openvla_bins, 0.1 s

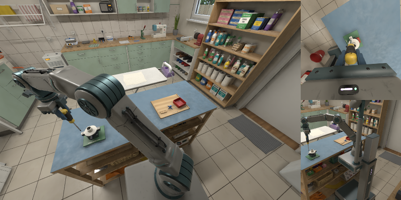R -452 79 536, 1 73 69, -5 -69 73, 31. Base. Head -18 44. Camera 707, 0 -72 -70

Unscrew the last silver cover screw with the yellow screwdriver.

128 128 128 128 128 128 50 128 128 128 128 128
